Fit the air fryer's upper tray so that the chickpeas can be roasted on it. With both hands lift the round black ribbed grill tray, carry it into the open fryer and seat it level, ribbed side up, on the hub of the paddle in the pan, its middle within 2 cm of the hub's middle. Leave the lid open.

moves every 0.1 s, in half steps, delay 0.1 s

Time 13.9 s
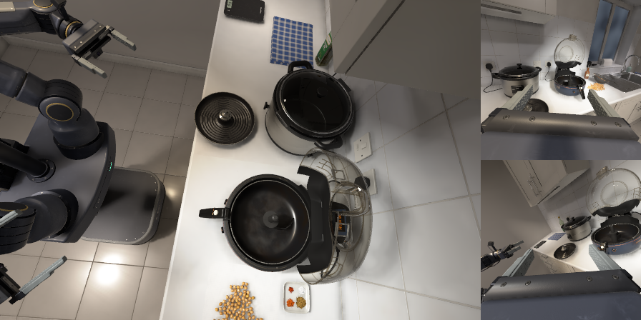C568 R418625253572507569563536431110e308610250 L430632369586507450450502414110e313614361

hold
R512502509 L508504505
R527506520499502503500 L519508512499498503500
R548514538498502505500 L534516522498496505500
R564520553496502508500 L546524532496494508500
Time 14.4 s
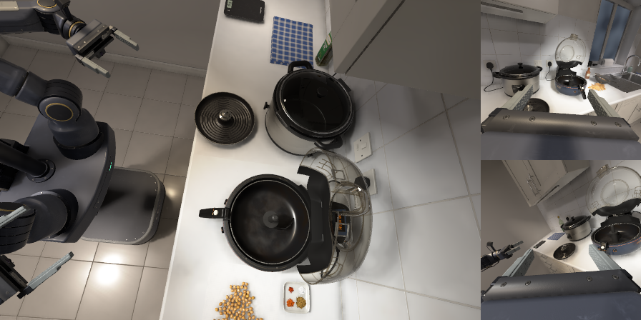C568 R423626258572509569562536430110e311608249 L434634371587508451451501413110e316611364

R573528565495500510500 L552532536495494510500
R575534571493500511491 L555534540496494512491
R574538573491500512500 L555536540496492512500
R573540578490500514489 L556540537494492513489
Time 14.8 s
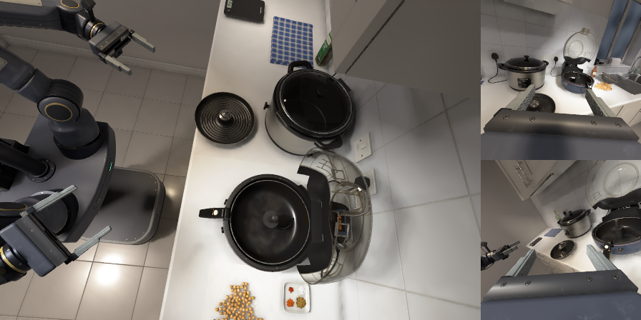C568 R439633272571518568559538429101e323602241 L445641380588514455455494411101e329603374

R569542579490500514500 L556542537494490513500
R568546580490500514487 L554542538495490515487
R564546577490502514500 L551542535495490515500
R561546578490502514486 L550544533493490515486
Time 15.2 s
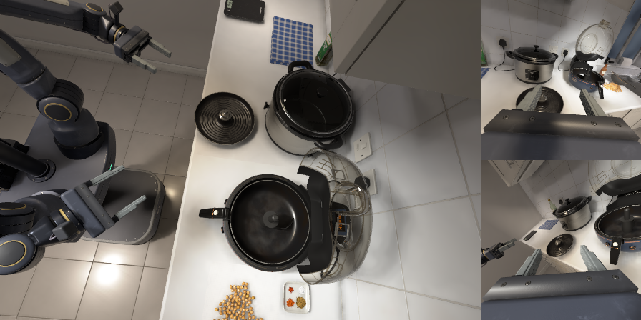C568 R454643289568530567555539426077e343596234 L457650387589521460462485409077e345597382

R561548578490502514500 L550546533493490515500
R561552578490504514486 L551548535493490515486
R558552577491506512500 L548548531495490515500
R556552577493508509489 L547548530495488517489
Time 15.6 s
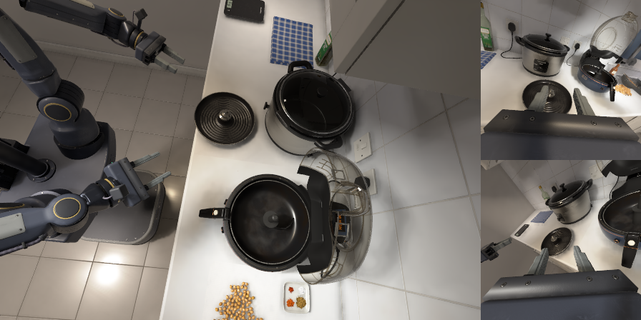C568 R467654306566542562549539422049e369595231 L469661394589530465471477407050e362595386

R555554576493510509500 L547548530494488517500
R555556576495512508491 L547550530493488515491
R555558576496514508500e621532541 L544552528493486515500
R556558571496516508496e611538553 L544552527494486517496
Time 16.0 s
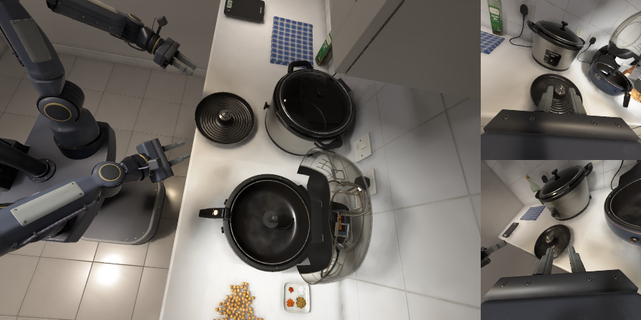C568 R480666322568549555539539417030e396601236 L479672401587539471483469406030e378596390

R554558572498518505500e606544561 L543552525493486515500
R555562567499522504500 L542554523495486515500
R556566565501524504500 L544556520495486515500
R554570561501524504500 L543556518493488515500
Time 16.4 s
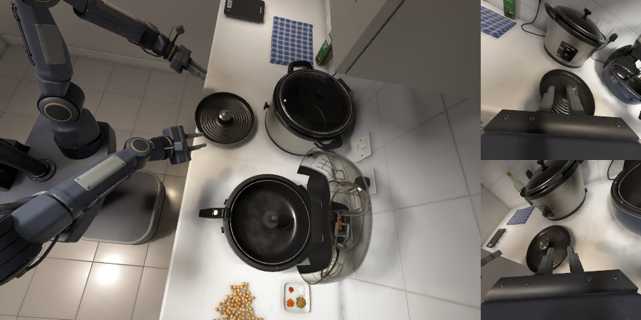C568 R492680337573553544525540412026e417611251 L489684406585548477496463407026e393599391

R551568552501522504500 L538554516493488515500
R544564539501520504500 L529548511496490512500
R534554524499516504500 L523538504497492510500
R525540510499510504500 L516526503498494505500
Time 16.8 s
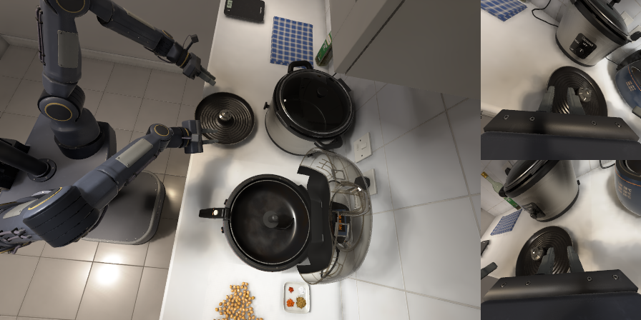C568 R502694346576556533510541409026e428622265 L497695409581555481507460409026e405604392

R514522503 L506514500499498503500
hold
L497498499
hold
hold
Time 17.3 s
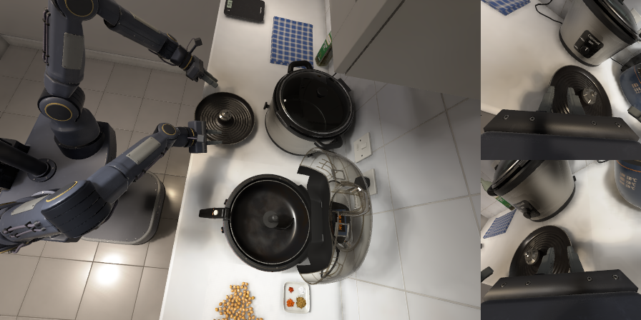C568 R504697347576556532508541409026e430625266 L498697409581556482508459409026e407605393

hold
R497498497
L497494497
R497496497 L496494495
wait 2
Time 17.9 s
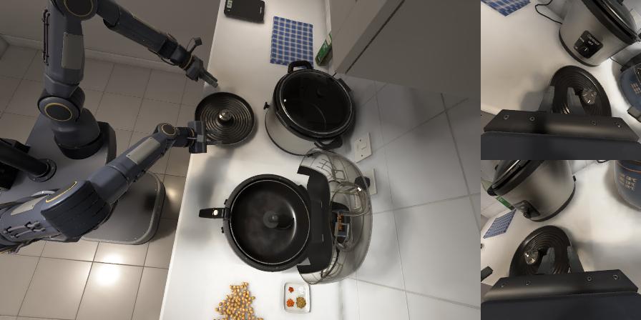C568 R503697347576556532508541409026e430625266 L498697409581556482508459409026e406604392

R499500496 L500500500
R502508495 L503508503
R509520490 L507518508
R521536488 L517534513
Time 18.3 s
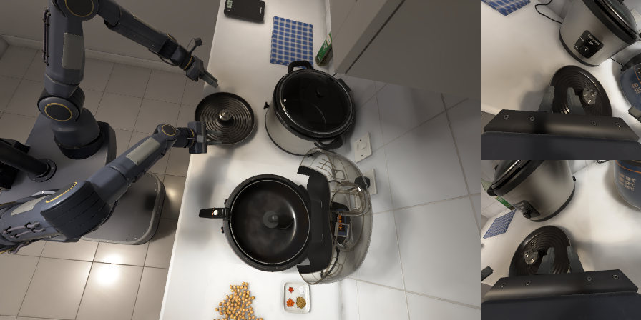C568 R504698346576556532508541409026e431626266 L498698410581556482508459409026e409606393

R530550489 L527548516
R531552497 L530552506
R525544506 L526544497
R519532510 L522532490
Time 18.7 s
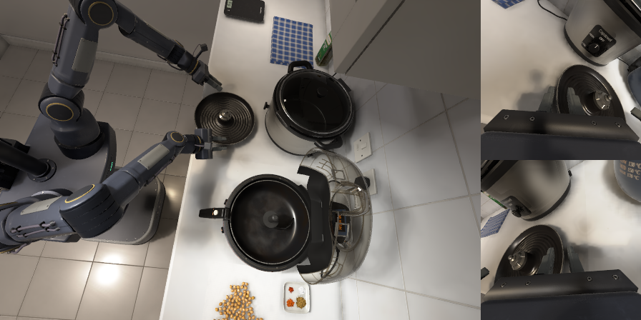C568 R511709345576556532508541409026e436634268 L504709412580556481508459409026e419614395

R514524510500500500474 L516524490500498500474
R509514507 L510516492
R504508505 L506508493
R501502502 L501502497
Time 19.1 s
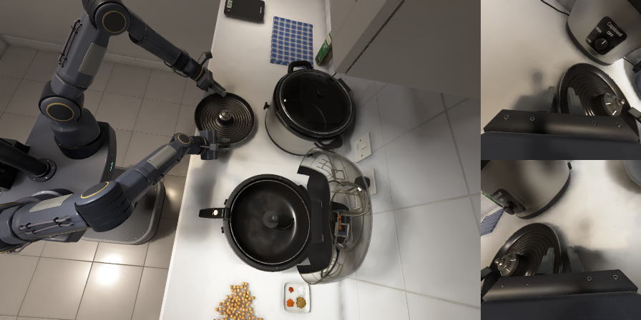C568 R514714347576557532508541409012e438638270 L508714410581556482509459409026e422617396

hold
hold
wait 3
R497496499 L499492496
R497488497 L497484497
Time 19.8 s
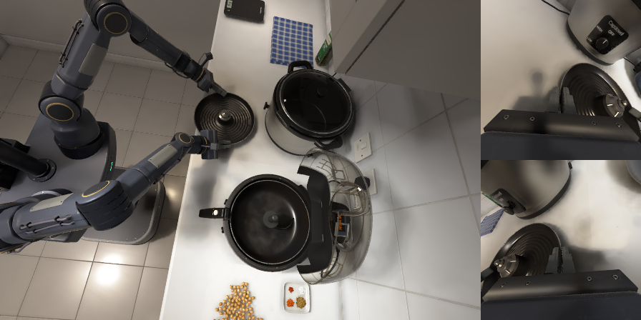C568 R514713348576557532508541409006e438638270 L508714410581556482508459409007e422617396

R492472495 L493468494
R486458492 L486456492
R479454490 L481454490
R477460489 L479460489
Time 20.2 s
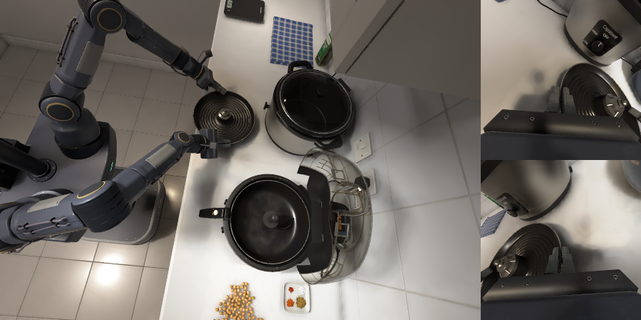C568 R512708347576557532508541409006e435633268 L507708409581557482508460409007e417612394

R481472490 L481472490
R486482492 L488482491
R493492494 L493490494
hold
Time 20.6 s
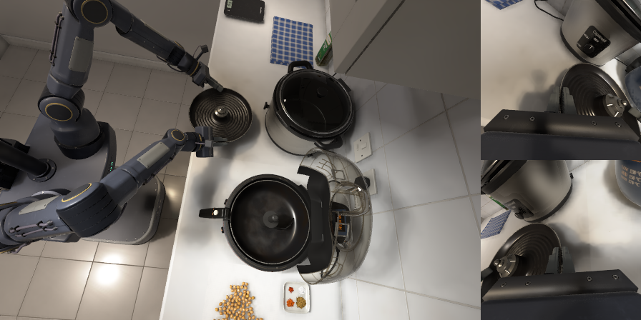C568 R509703345576557532508541409006e433630266 L504703408581557482508459409007e413609393

hold
hold
R498490488 L498490488
R497480475 L499480475
R498462454 L498462454
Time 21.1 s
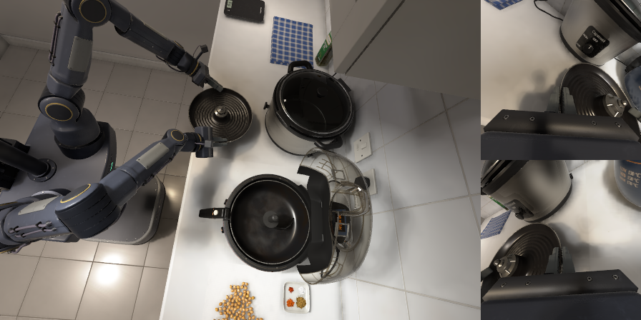C568 R509702344576557532508541409006e432628264 L504702406580557482508459409007e411607392

R498450437 L498448437
R499442422 L498440420
R500440413 L499440411
R500438406499500498500 L499440404497502499500
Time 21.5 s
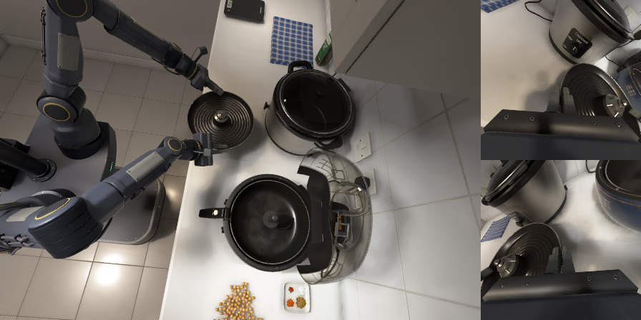C568 R509691330576557532508541409006e425619252 L504691392581557483509460409007e402601388

R497442405 L497444405
R497446405 L497448405497502499500
R498450403499502498500 L498452403
R495454400499504498500 L499456398497504499500
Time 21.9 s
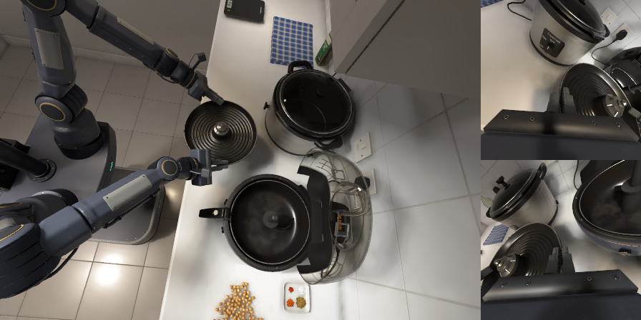C568 R509680309576556532509540409006e413610240 L504680372581556482508459409007e395597385

R494456396499506498500 L500458396e496490467
R493460394499506498500 L502464395498506501500e503488456
R493464394499508498500 L504468394498508501500e508494457
R493466394499508498500 L508470393498508501500e514496457
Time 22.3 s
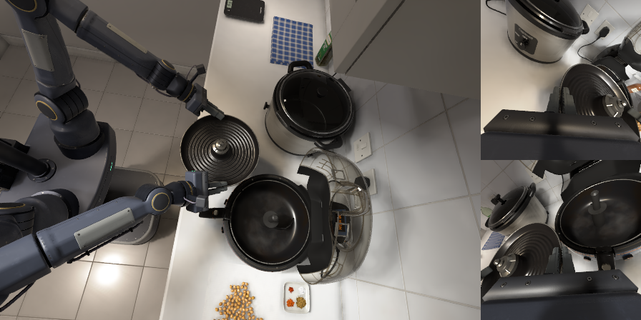C568 R508671287577556529506540409006e401606228 L504672350580556478504458409007e394595377

R491470393500510500500 L508474393498508501500e519500459
R494476389500510500500 L512478387501508502500e527502456
R495482387499510498500 L516480386500510500500e534506458
R501484393499510498500 L520484392497510499500e541510461
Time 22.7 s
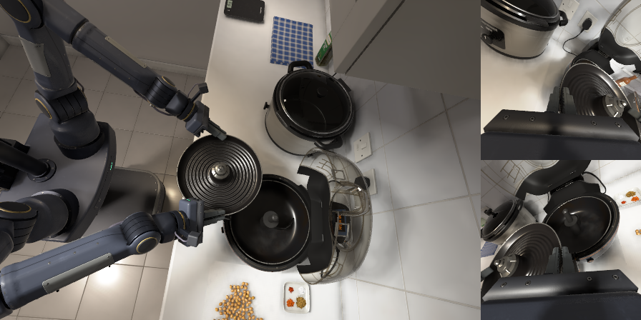C568 R506666264579556524499540408006e391608217 L507666327579556474499459409007e399595368

R510488400500510500500 L529490398498510501500
R534496419500508500500 L548496416499508503500
R558502438499506503500 L568502435499506503500
R578506463500502506500 L581506460499504509500
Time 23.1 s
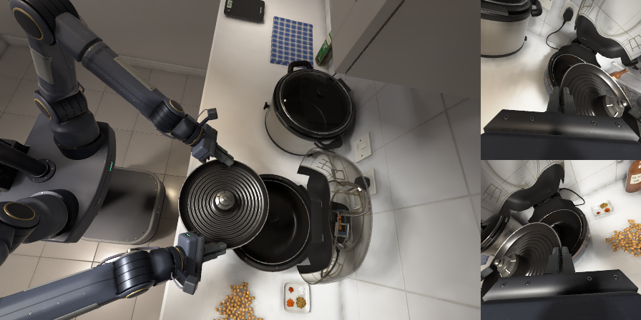C568 R511665244580557519493540409006e393614209 L516665307577556469494459409007e413600362

R587508481502500512500 L584508480498502513500
R587508494502500512500 L583508493498500513500
R582508498500500513500 L581508494500500513500
R580508496502500510500 L579506495500500511500
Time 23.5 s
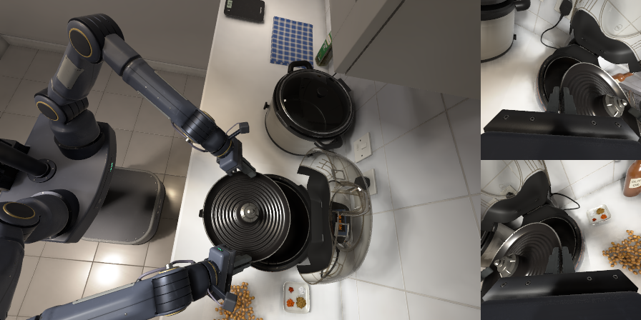C568 R530667239575564519489540409005e412628210 L534668301570564469496459409007e432615363

R576508498500500506500 L575506496498500507500
R566506499501500502500 L564504496
R551504500 L550502497
R532502501 L533500498
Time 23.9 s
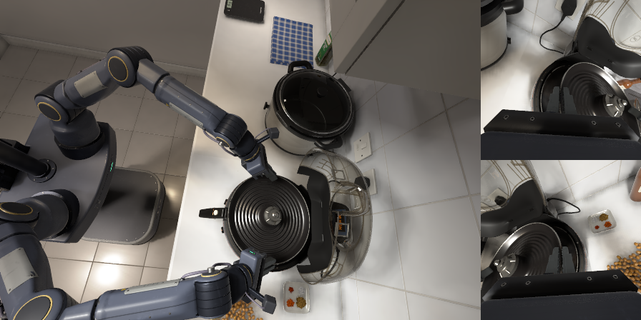C568 R545669237571568519487540409005e427639219 L550670300567567469498459409007e443629357

R518500502 L519498499
R508498504500500500500
L500496500
hold
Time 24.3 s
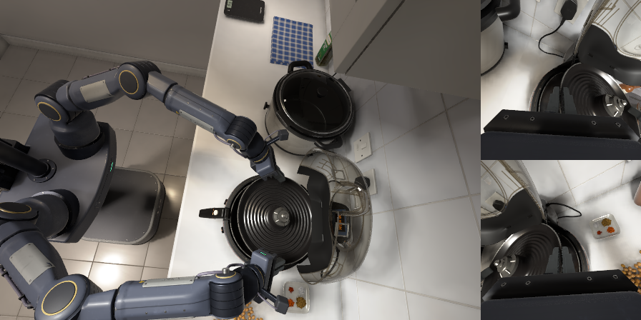C568 R550670237571568519487540409005e430641222 L554670300567567469498459409007e445632355

hold
R498500507 L499500503
R501504508 L500504506
R501508508 L500508506
R498508505 L499508503
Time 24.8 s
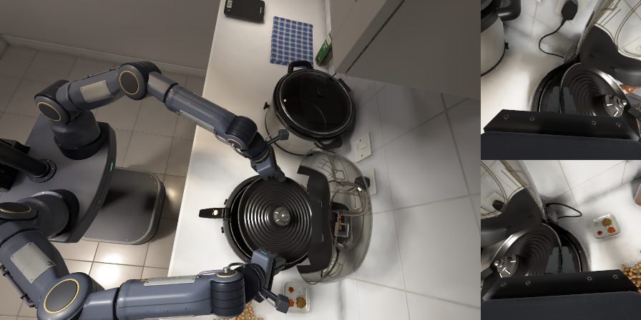C568 R550671238571568519487540409005e430642222 L555671301567567469498459409007e445633356

R494510502 L497508499
R494508502 L496508499
R497506503 L496506499
R497504503 L496502501
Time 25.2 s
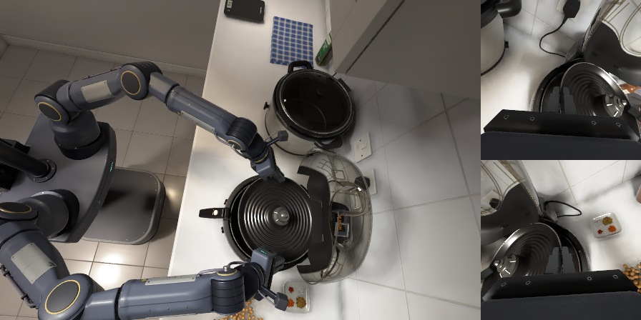C568 R550673238571568519487539409005e430643221 L555674301567567468498459409007e445633356

R495502504 L496500499
R492498503 L494498500
R491498503 L492498501
L492498501
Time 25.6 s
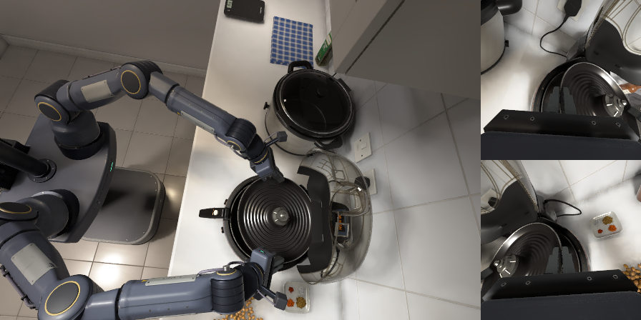C568 R550674238571568519487540409005e429642220 L554675301567567469498459409007e445632357

R495502504 L496500499
R499504503 L500502500
L500502500
hold
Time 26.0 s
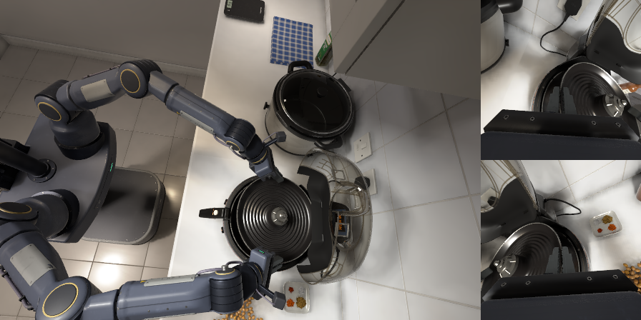C568 R550675238571568519487540409005e430643220 L554675301567567469498459409007e445633356

hold
R497500503501500496500 L498500501499500496500
R499506503499500492500 L500504500499500492500
R496514501498500484500 L497514499498498484500
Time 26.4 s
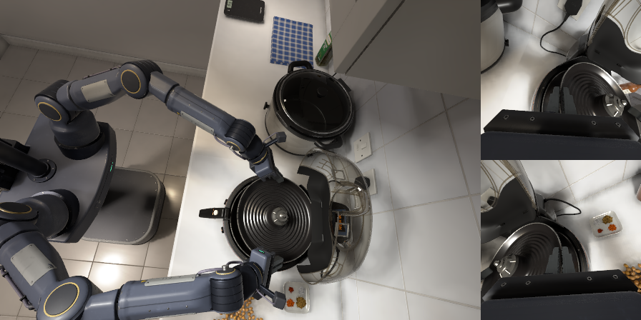C568 R550676238572566519487540409005e429643219 L555676301568566468497459409007e445632357

R492520503498500477500 L494520500496498478500
R492530503499498481500 L491528499498500482500
R495534504500498489500 L494532500498500490500
R497532503 L496532499
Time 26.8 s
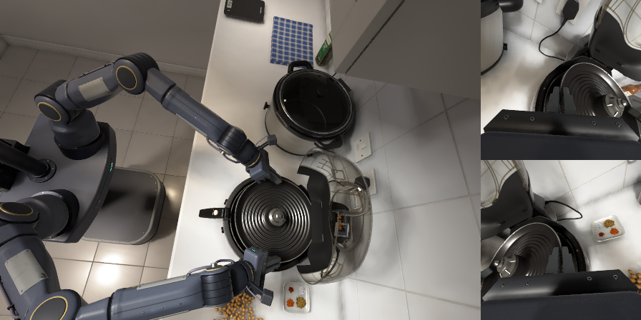C568 R549681238580557518493540409005e425643212 L554681301576556468493459409007e443629357

R497526503 L496526501
R495514504 L496516499
R497508503 L497508499
L498502501
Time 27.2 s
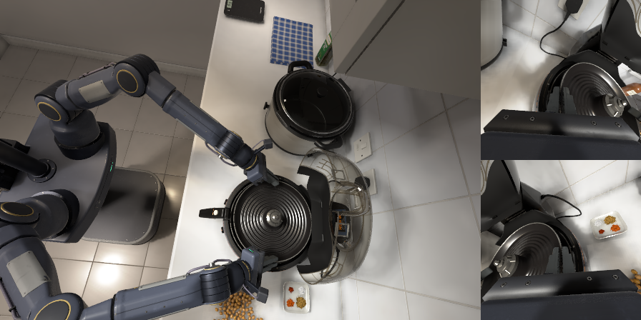C568 R549686238581556518493540409005e425644212 L554687301577556468492459409007e444630357

hold
hold
R497502503500500500520 L498502501500500500520
hold
hold
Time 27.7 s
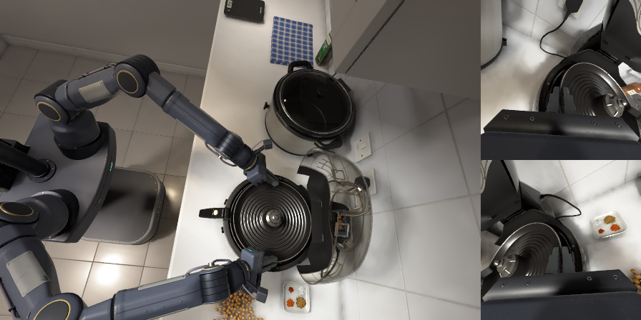C568 R549686238581556518493540409005e425644212 L554687300577556468492459409007e444630356

hold
hold
hold
R495492498 L493494505
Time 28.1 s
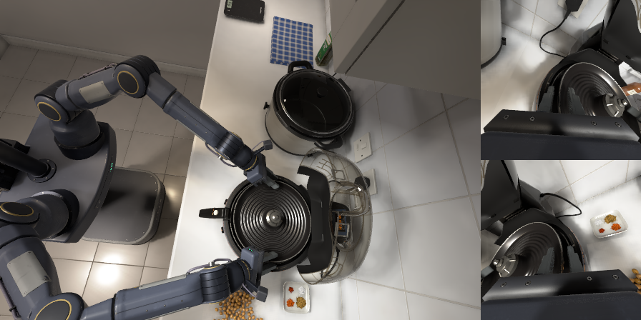C568 R549687238581556518493540409025e425645212 L554687300577556468492459409027e444630356

R490486497 L490488508
R477474496 L478474510
R459458494 L461462514
R441446496500500500505e452442486 L442448515500500500504
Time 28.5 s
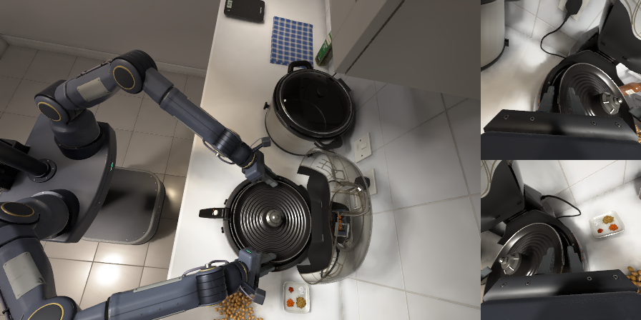C568 R545682237581556518493540409025e420640210 L550682302577556468492459409027e440624358

R423440500 L426440512
R412442509500500500530 L413442506500500500529
R405446514 L403446502
R402454517500500500540 L400454500500500500540
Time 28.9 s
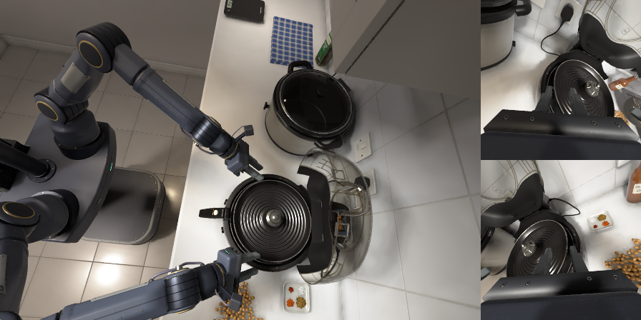C568 R527670238581556518493540409050e404623208 L532670304577555468492459409048e424608361

R400460518500500500538 L400460500500500500540
R406466517501500502540 L404468501501500502540
R418474513501498502530 L415476501501500502532
R440484509500498500517 L439486501500500500519
